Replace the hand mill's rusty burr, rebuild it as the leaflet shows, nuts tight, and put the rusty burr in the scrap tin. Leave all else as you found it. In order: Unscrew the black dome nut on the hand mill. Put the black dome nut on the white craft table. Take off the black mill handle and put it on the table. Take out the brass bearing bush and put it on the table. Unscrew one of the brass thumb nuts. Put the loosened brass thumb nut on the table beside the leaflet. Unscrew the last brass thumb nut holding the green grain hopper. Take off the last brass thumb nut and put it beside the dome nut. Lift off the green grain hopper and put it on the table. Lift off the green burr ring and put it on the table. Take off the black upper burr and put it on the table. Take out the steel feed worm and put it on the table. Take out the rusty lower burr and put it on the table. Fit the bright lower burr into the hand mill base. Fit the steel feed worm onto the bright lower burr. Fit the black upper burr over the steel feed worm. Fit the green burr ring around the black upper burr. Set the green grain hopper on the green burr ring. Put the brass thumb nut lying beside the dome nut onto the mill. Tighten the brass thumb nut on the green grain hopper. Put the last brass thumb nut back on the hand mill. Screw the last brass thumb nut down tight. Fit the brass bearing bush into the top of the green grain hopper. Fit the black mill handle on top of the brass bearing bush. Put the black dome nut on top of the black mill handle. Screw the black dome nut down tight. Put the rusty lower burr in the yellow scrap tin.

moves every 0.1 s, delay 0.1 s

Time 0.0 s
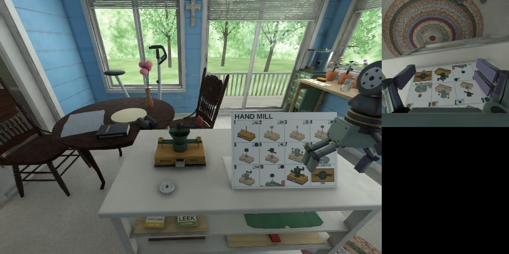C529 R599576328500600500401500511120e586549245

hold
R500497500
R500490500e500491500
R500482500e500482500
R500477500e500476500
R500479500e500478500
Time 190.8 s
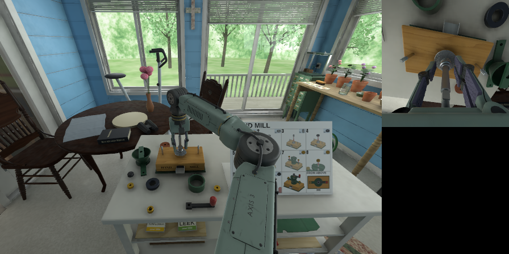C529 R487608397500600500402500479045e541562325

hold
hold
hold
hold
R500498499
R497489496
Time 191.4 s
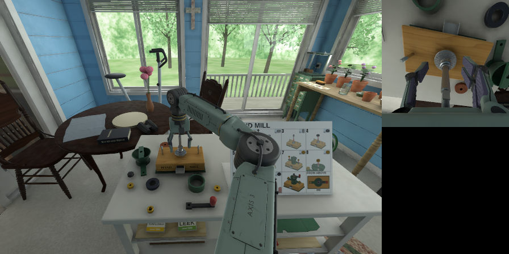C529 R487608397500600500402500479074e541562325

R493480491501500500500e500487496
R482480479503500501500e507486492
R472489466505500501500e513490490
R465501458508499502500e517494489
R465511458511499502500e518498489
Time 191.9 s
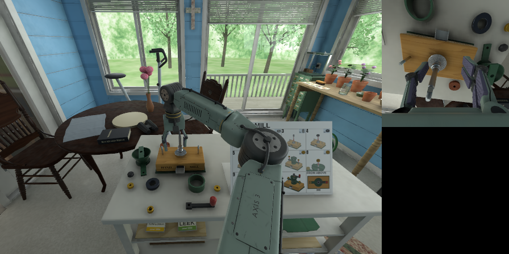C529 R480602388499600504402500479074e543557323

R468517460512499503500e517501490
R471520465513499504500e515502491
R476520472513499504500
R480521476514499504500
R483522480514499504500
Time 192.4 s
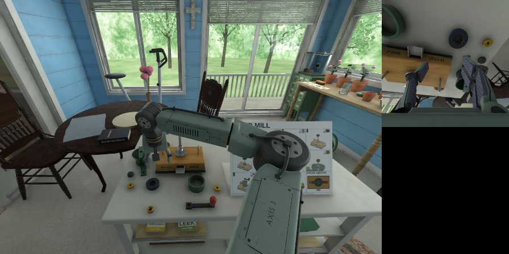C529 R465609370495596526402501478074e551557318

R486522484513499504500
R490521489512499504500
R494518494509499503500
R497511497505499502500
hold
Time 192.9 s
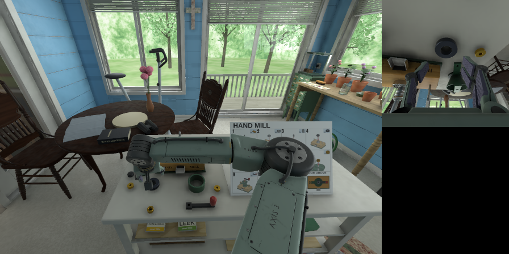C529 R458620362489588547403500477074e554561317

hold
R501500500500500500500
hold
R500500500
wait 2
R500508500e498500501
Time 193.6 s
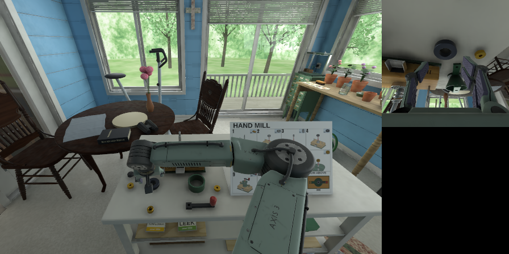C529 R458621362488587548403500476074e555562317

R501515499
R501517499
R501513499
R500511500
R500509500
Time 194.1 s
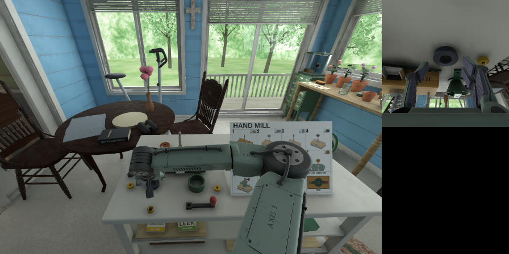C529 R458627362488587548403500476074e555564317

hold
R500502500
hold
hold
R500500500500500500460
R500500500500500500460
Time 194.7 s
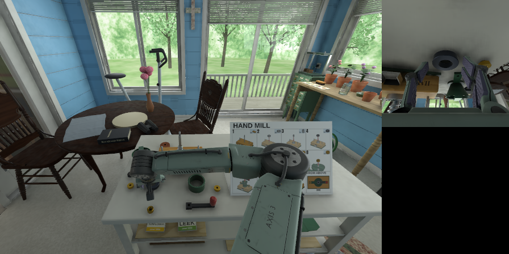C529 R458630362488587548403500476074e554565318

R500500500500500500460
R500500500500500500460
R500500500500500500460
R500499500500500500490
R500500500500500500490
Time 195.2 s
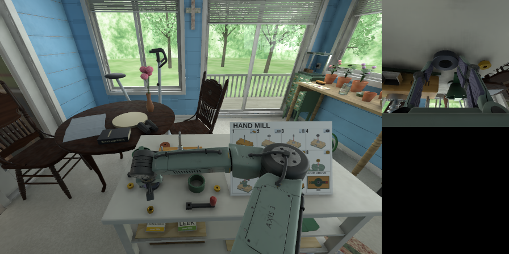C529 R458630362488587548403500476054e554565318

R500500500500500500490
hold
hold
R501492501
R502479502e502487495
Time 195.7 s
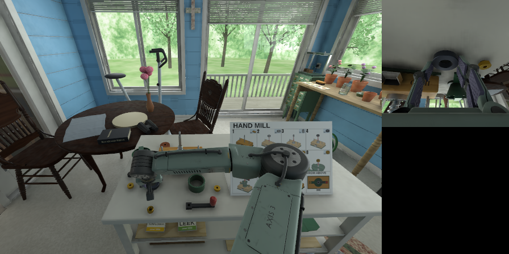C529 R458630362488587548403500476053e554565318

R506463508e504480491
R512451514500501500500e506478488
R518445521e509478485
R522444526
R524447529501501500500
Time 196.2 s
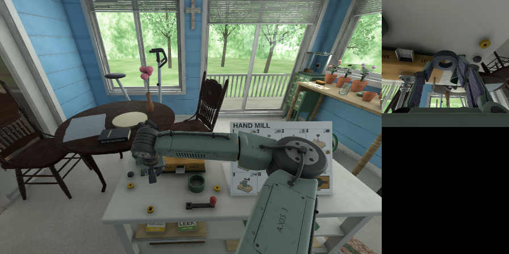C529 R463611367488587548403500477053e557557313

R526448532
R527451533e502487492
R528454534501501499500e499489495
R529459535e497503504
R530466535500501500500e496507507
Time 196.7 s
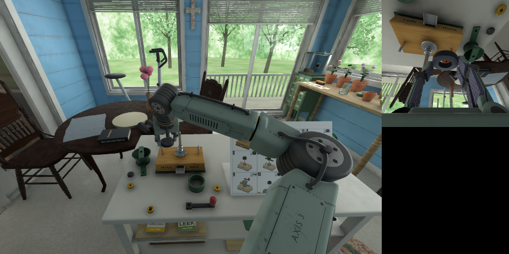C529 R476585383489587548402500478053e559551309

R525482529500501500500e498506505
R517499520e501506502
R509508511e502507501
R503507504e502504500
Re501500499
